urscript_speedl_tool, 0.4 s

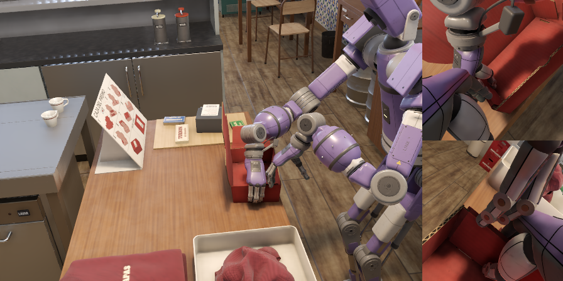R 109 922 1135, -7 100 2, 3 2 -100, 5, tips 16 38 124, 21 59 125, 4 58 125, -12 58 121. L 215 844 1127, 19 97 -12, 97 -21 -15, 96, tips 15 12 123, 19 -101 125, 4 -106 125, -12 -107 122. Base. Camera 1764, -3 52 86, 100 6 0

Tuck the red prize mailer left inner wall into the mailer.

speedl(in_tool([0.000, 0.000, 0.000, 0.00, 0.00, 0.00]), a=5) # right
rq_move(255) # right
set_thumb([-0.001, -0.003, 0.001]) # right
set_index([0.000, 0.000, 0.000]) # right
set_middle([0.000, 0.003, 0.002]) # right
set_ring([0.000, 0.000, 0.000]) # right
speedl(in_tool([-0.004, 0.014, -0.052, 0.00, 0.00, 0.00]), a=5) # left
rq_move(0) # left
set_thumb([0.000, 0.000, 0.000]) # left
set_index([0.003, -0.008, -0.003]) # left
set_middle([0.000, 0.000, 0.000]) # left
set_ring([0.000, 0.000, 0.000]) # left
set_base([0.000, 0.000, 0.000])
